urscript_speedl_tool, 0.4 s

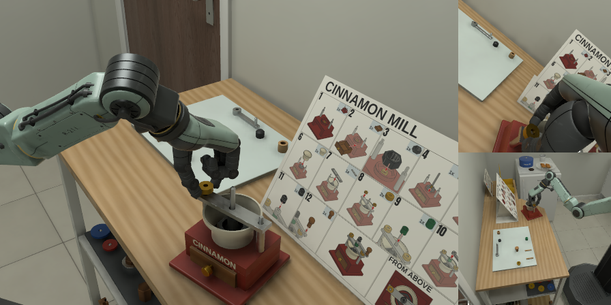R -43 520 686, 0 100 0, 81 0 58, 10, tips 18 37 149, 21 77 150, 8 54 83, -14 50 75. Base. Camera 668, 0 55 83, 100 0 0

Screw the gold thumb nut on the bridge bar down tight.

speedl(in_tool([0.000, 0.000, 0.000, 0.00, 0.00, 0.00]), a=5)
rq_move(220)
set_thumb([-0.013, -0.041, 0.007])
set_index([0.002, 0.040, 0.008])
set_middle([0.000, 0.000, 0.000])
set_ring([0.000, 0.000, 0.000])
set_base([0.000, 0.000, 0.000])
